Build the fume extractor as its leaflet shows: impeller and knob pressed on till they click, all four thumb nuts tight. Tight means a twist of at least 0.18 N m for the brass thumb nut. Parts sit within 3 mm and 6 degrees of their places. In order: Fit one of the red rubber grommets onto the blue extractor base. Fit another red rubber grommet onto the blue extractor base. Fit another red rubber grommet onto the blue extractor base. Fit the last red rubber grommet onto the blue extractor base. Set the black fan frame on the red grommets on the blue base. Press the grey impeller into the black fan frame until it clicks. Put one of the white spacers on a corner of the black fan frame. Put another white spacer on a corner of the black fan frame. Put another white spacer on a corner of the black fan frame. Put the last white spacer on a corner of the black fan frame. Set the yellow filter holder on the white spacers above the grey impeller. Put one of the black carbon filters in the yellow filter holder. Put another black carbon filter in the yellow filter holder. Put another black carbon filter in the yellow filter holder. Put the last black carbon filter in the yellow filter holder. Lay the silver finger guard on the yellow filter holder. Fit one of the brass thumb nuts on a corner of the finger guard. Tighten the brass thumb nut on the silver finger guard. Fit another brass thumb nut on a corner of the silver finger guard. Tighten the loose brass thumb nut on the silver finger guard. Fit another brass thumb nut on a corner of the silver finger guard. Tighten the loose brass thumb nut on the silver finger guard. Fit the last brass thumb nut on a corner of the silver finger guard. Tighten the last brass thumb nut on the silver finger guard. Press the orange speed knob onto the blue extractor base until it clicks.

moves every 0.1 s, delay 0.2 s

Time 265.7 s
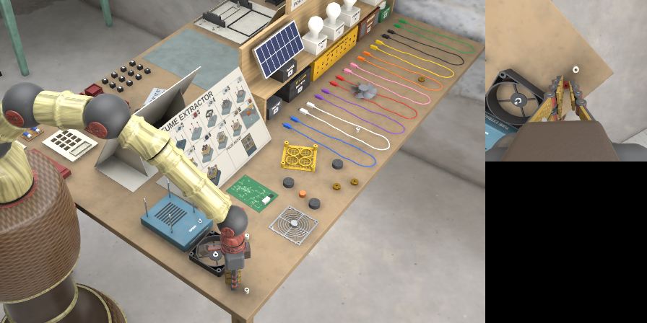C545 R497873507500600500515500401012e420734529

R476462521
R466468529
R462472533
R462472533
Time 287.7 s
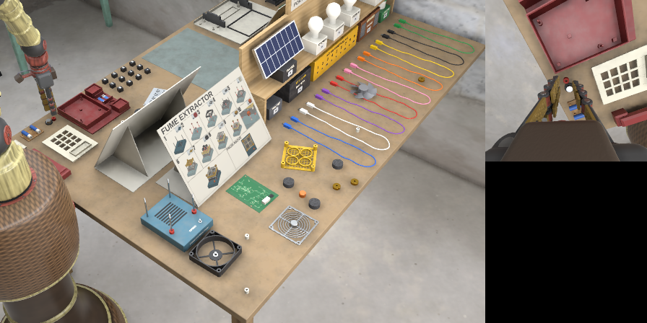C545 R321867695500600499554500416030e324711635

R500507498
R500504498500500500500
R500500499
hold
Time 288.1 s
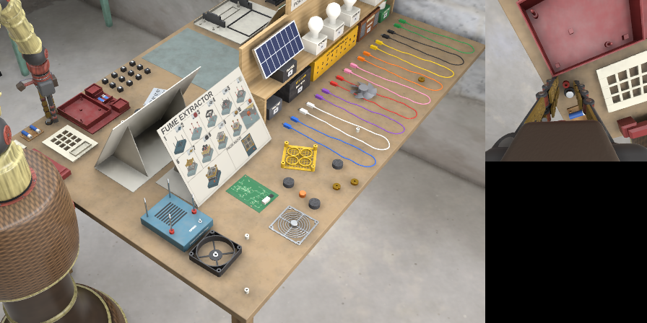C545 R320874694500600500554500416033e324716638

hold
hold
hold
R500497499
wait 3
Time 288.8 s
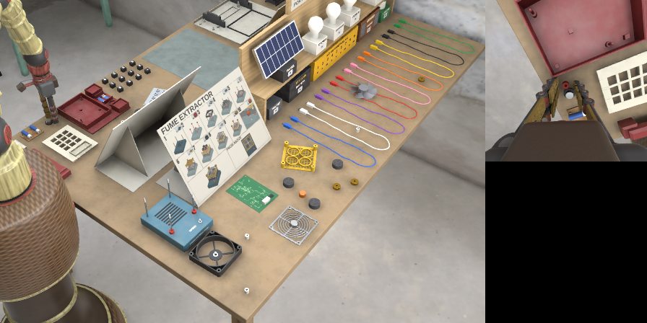C545 R320874694500600500554500416033e324716638

R500498499500500500467
hold
hold
hold
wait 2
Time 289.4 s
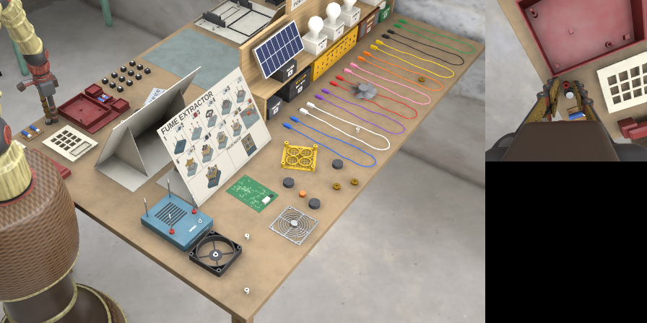C545 R320874695500600500554500416031e324716638

hold
hold
hold
hold
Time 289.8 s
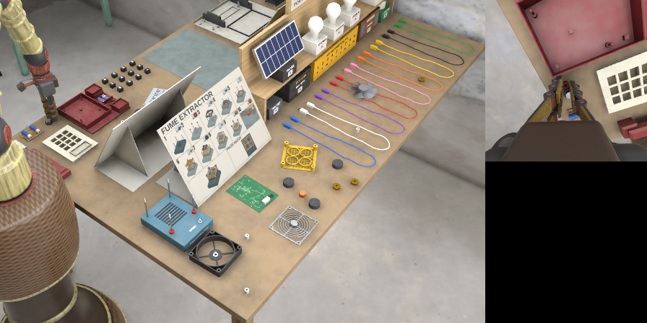C545 R320874695500600500554500416013e324716638

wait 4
R499499498
hold
hold
R500499498
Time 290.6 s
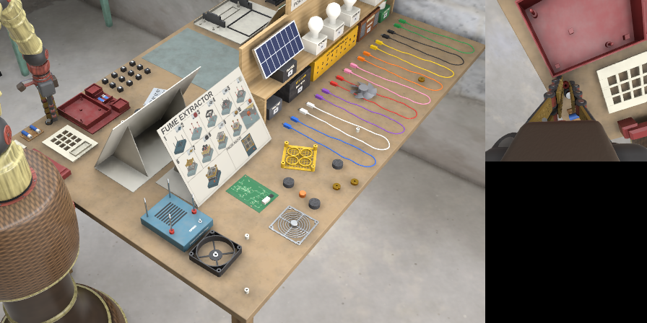C545 R320874695500600500554500416012e324716638

hold
R500497498
R500489498
R500478497
R503465494
R507458490
R517460479
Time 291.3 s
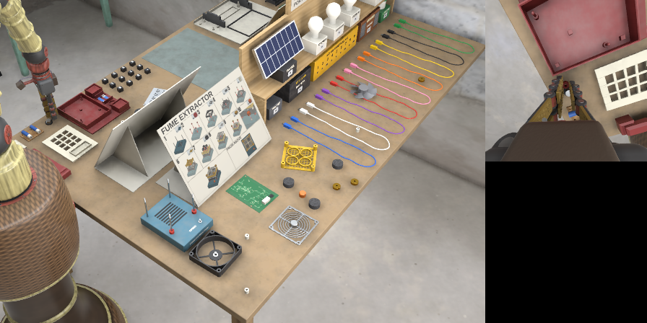C545 R320870694500600500554500416012e324713636

R525466469
R530470464
R531472462
R531473461
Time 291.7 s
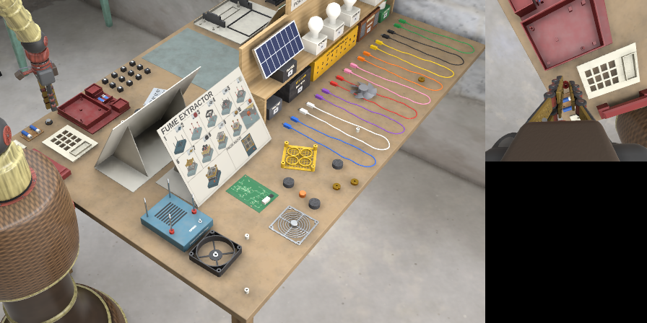C545 R327854686499600501554501416012e328700623

R531473461
R531473461
R531473461
R531473461
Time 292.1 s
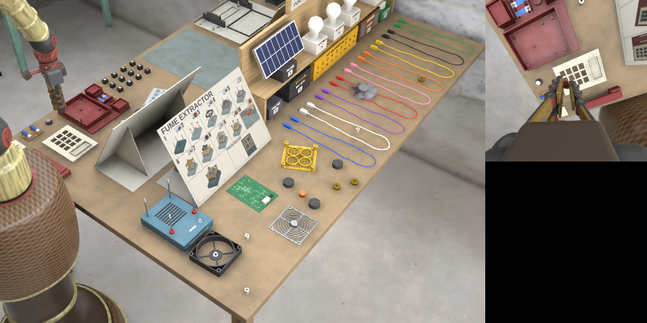C545 R341843670499600501554501416012e334689607

R531473462
R531473462
R532472461
R532472461
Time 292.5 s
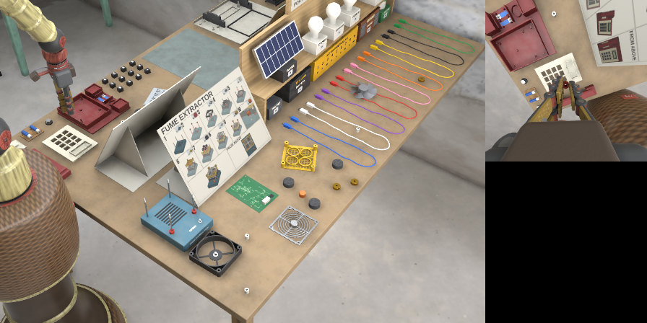C545 R354832654499600501554501416012e337681589

R531473461
R531473461
R531473462
R532473462
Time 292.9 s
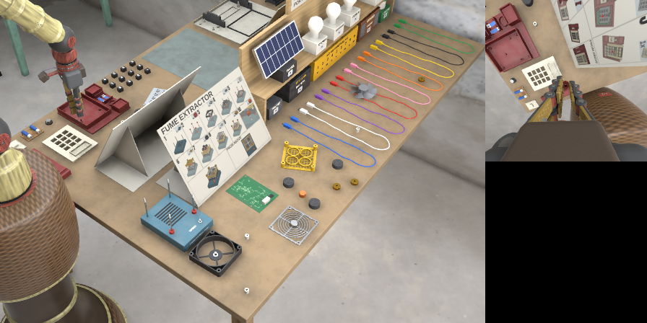C545 R366822640499600501554502416012e335676572

R532473461
R532473461
R532475460
R533481459
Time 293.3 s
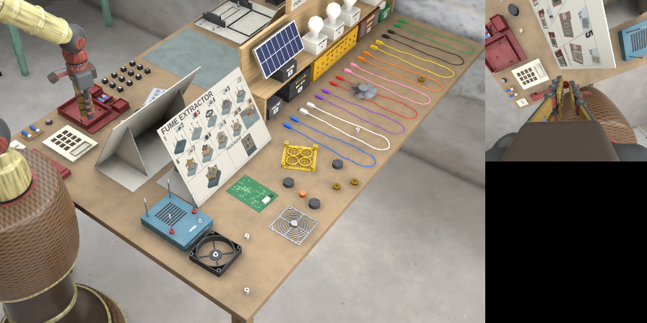C545 R381809622499600501554502416012e329673560

R534489458
R534498459
R532507461
R530517462
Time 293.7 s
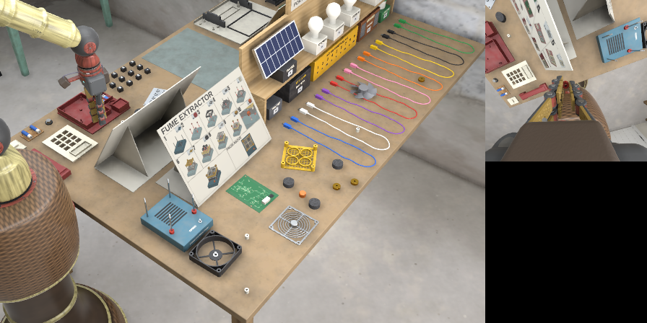C545 R395802605499600501554502416012e325672556

R529525462
R530528462
R530529462
R530529462
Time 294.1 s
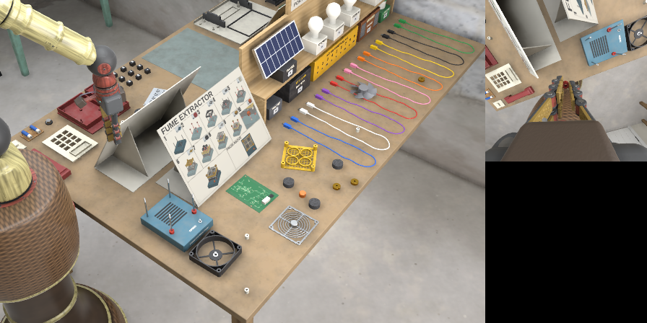C545 R408808589499600501554502416012e334673560

R529529463
R525529468
R519530475
R511525485
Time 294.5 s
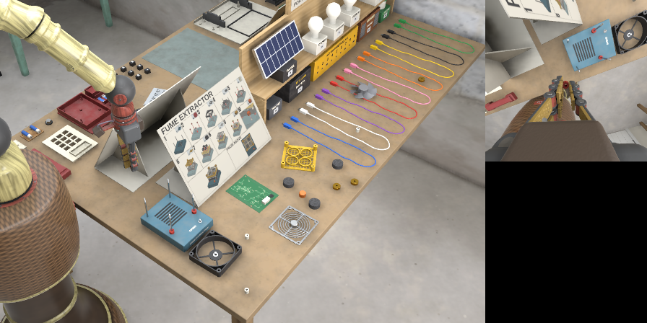C545 R421821574499600501554501416012e351677561

R504519493
R500509498
hold
hold
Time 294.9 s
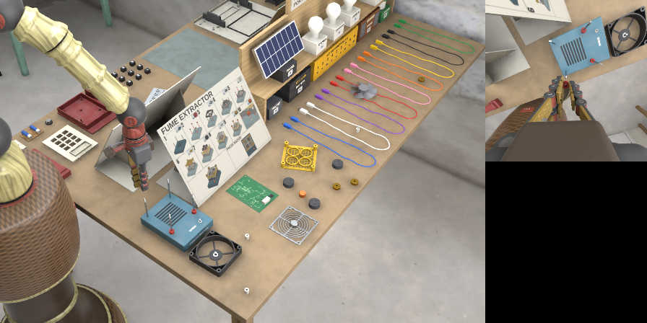C545 R427833567499600500554501416012e362682560

hold
hold
hold
hold
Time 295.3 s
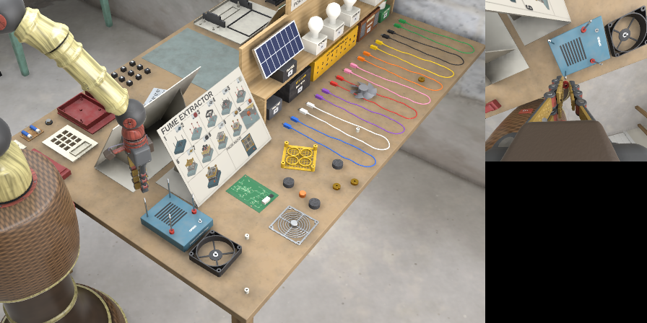C545 R427833567500600500554500416012e363682561

R499499500
R498499501
hold
hold
hold
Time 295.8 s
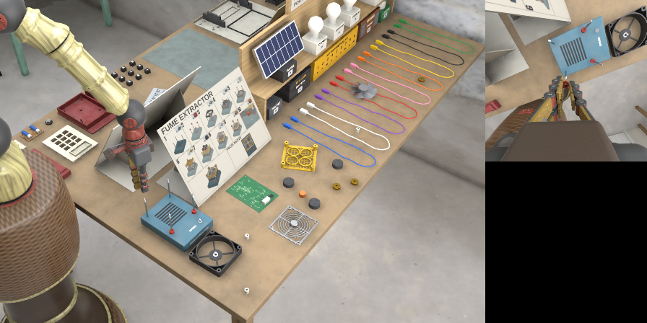C545 R427834567500600500554500416012e363682561

R499506499
R499514499
R499517500
R499516500
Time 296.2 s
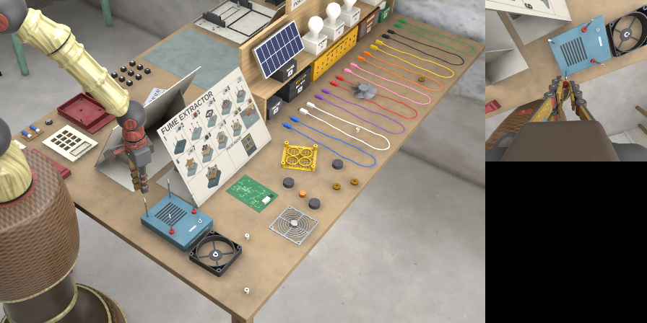C545 R427836567500600500554500416012e364683561

R498513499
R498509499
R499506500
R499505500
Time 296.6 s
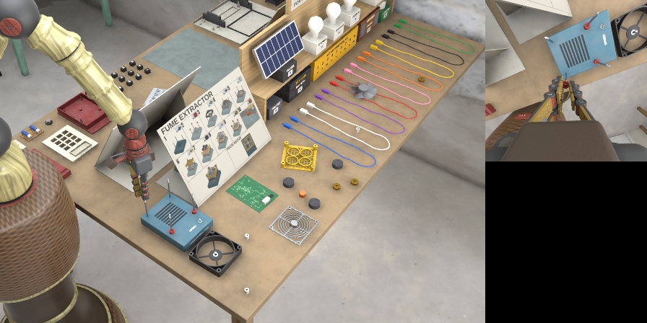C545 R427843567500600500554500416012e370686561

R499502500
hold
hold
R499509500
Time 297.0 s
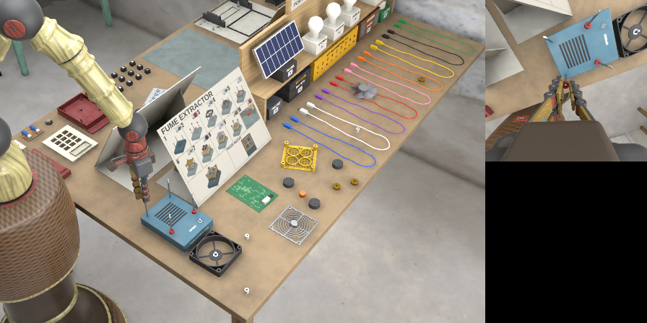C545 R427845567500600500554500416012e372687561

R499521500
R499529500
R499530500
R499528500
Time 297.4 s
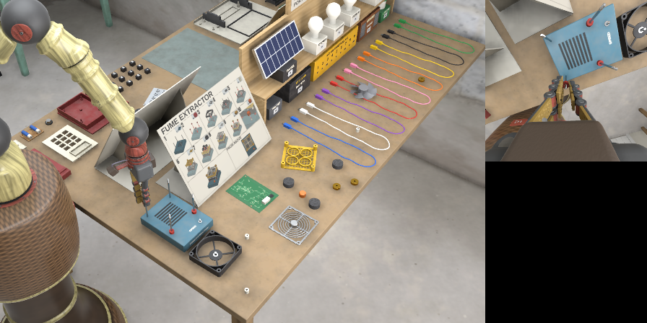C545 R427851567500600500554500416012e375690562

R499525500
R499517500
R499509500
R498503500
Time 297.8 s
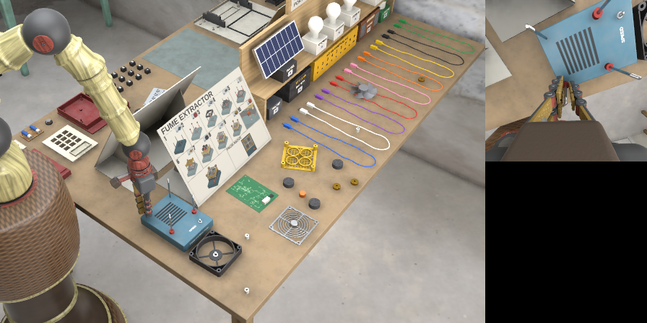C545 R427863567499600500554500416012e385698562

hold
R499499500
hold
R499499500500500500512
hold
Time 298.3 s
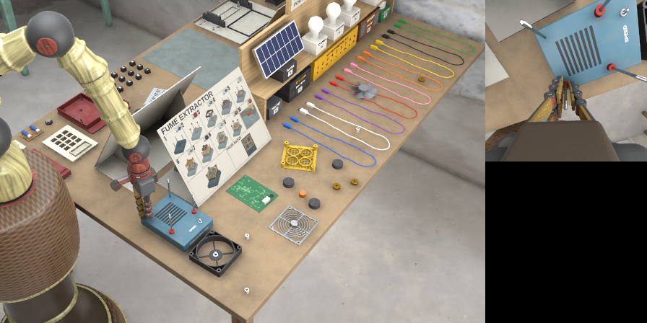C545 R427866567500600500554500416012e387700563

hold
hold
hold
hold
hold
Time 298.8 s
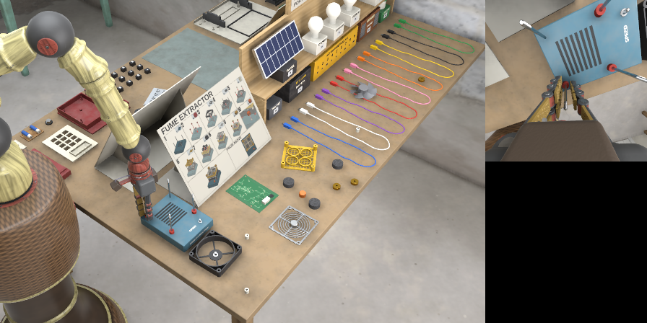C545 R427866567500600500554500416022e387700563

hold
R499489500
R499478500
R499464500
R498455500
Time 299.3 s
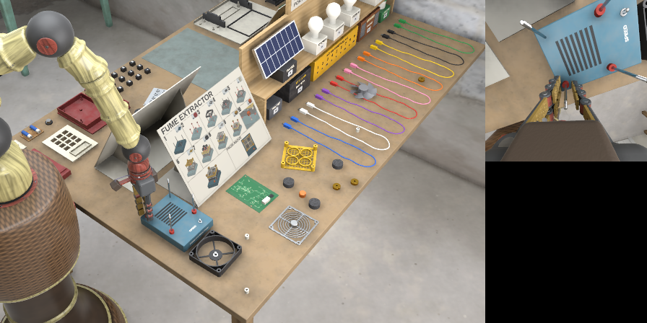C545 R427864567500600500554500416024e386699563

R499448501
R499447503500501500504
R498449509500504501500
R497454515500508501500
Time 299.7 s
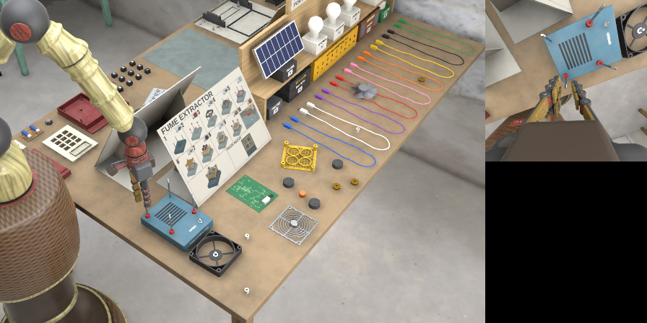C545 R427846567501600500554500416024e372688561

R496460522500513500500
R495465528500517500500
R494468531500518501500
R494470532501519501500
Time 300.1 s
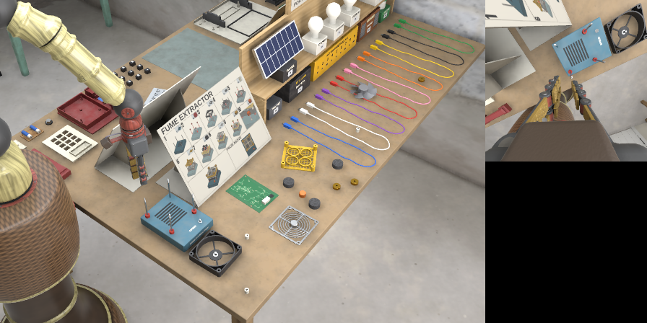C545 R426827573501600500544499410026e357679562

R495469533501519500500
R494469533501519500500
R494469533501519500500
R495470533501519500500
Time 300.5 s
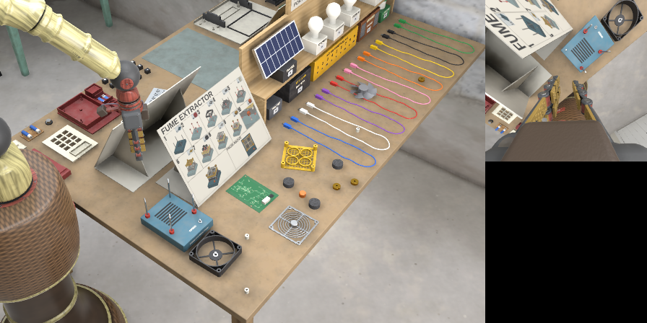C545 R423814587501600499518499402028e347676564

R496472533501519500500
R497476534501519500500
R499479536501519500500
R501482537501519500500
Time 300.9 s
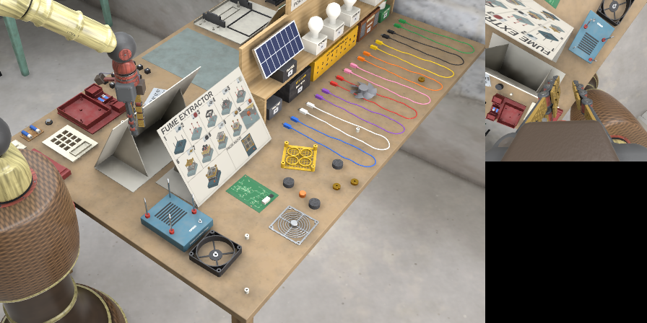C545 R421803599502600499493499400028e342673564

R503485538501519500500
R504489538500519500500
R506493539500518499500
R507496540500518499500
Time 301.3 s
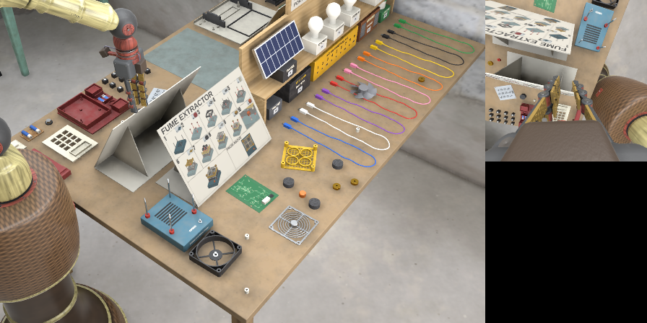C545 R421794618502600498462499408028e344673568

R508499540501519499500
R509500541501519499500
R510501541500518499500
R510501541500518499500
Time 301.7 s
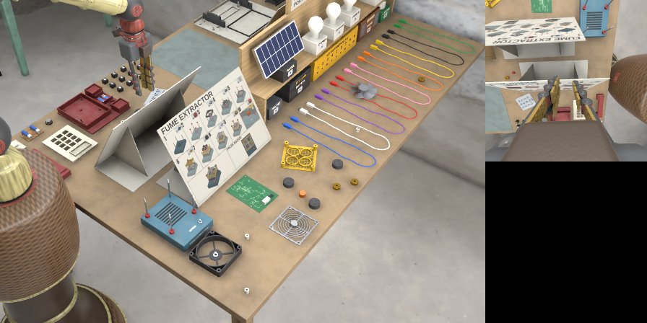C545 R424792633503600496440499420028e351675577

R510501541501519499500
R510502540501519499500
R510503539500518499500
R511505539500518499500
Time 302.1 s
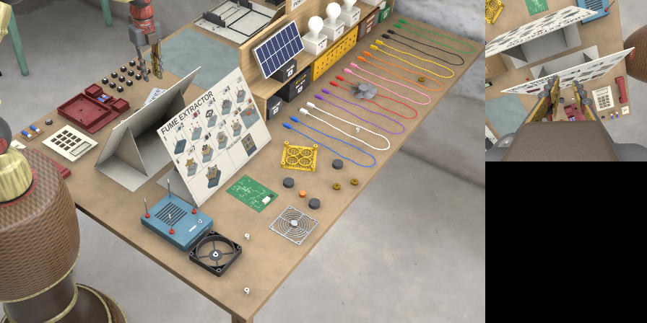C545 R428793654503600494418499443028e359680590

R512508538501518499500
R514511538501518499500
R516515540500517499500
R518520542500516499500
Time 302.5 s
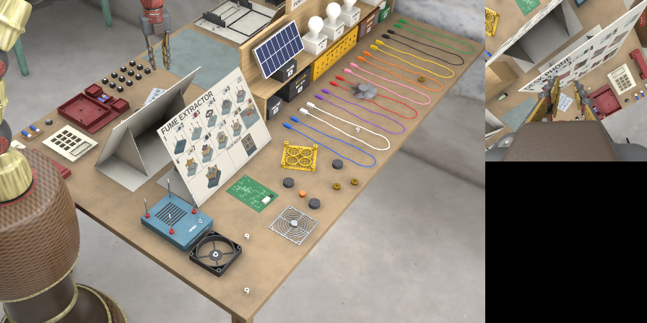C545 R433796672502600493405499468028e368688603

R520525541500515500500
R521527539500514500500
R521529537500514499500
R521530535500515499500
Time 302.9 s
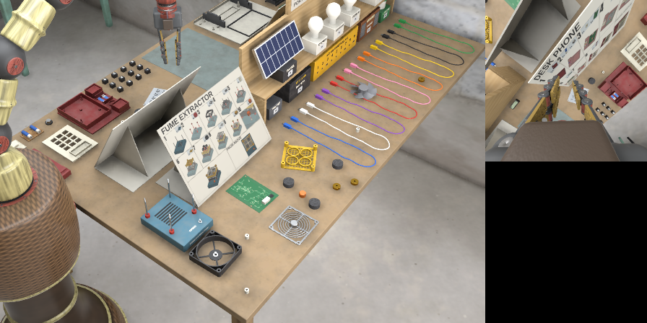C545 R441805691500600491400499492028e378703619

R520534530500515499500
R520538525500514499500
R517540516501509499500
R514540508
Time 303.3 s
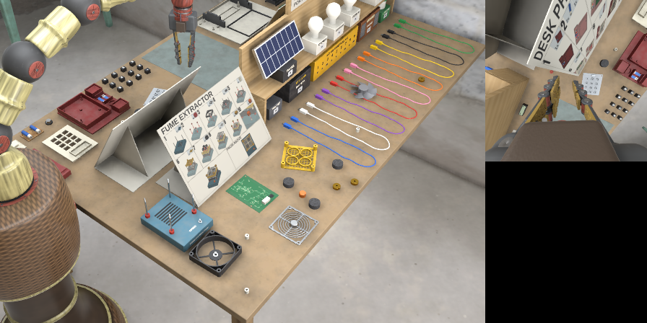C545 R450819707498599489401499515028e388725633

R511540499
R510541494
R509541492
R508539491
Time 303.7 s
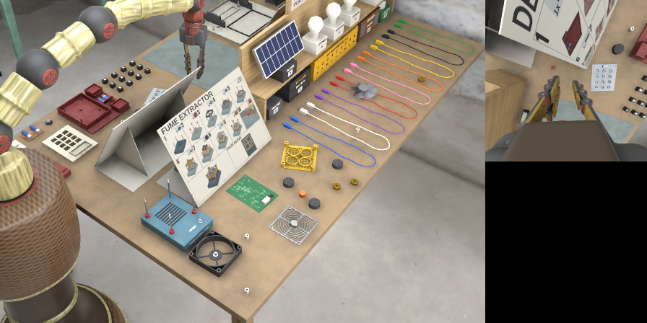C545 R456837713497599489403500523028e394743639

R506532492
R505522494
R502510496
hold
